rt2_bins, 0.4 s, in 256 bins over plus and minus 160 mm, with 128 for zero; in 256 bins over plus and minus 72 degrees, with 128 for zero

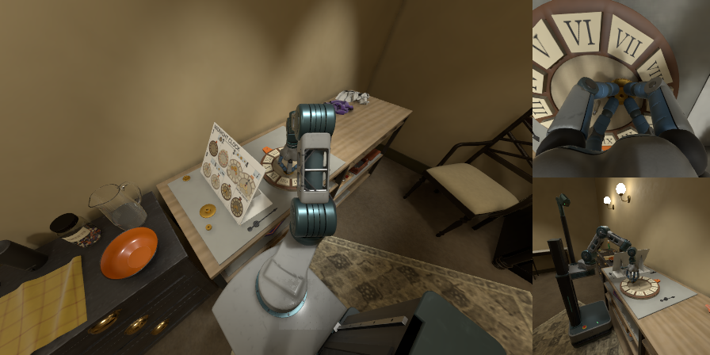R 433 -420 887, 0 0 -100, 74 68 0, 19, tips 0 -18 157, 18 0 157, 0 20 157, -19 0 157. Base. Head -41 48. Camera 0 112 1566, 51 -43 -74, -65 -76 0

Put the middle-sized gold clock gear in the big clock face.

0 127 129 123 128 128 128 249 128 128 128 128 128 128 128 128 128 128 128 128 128 128 128 128 128
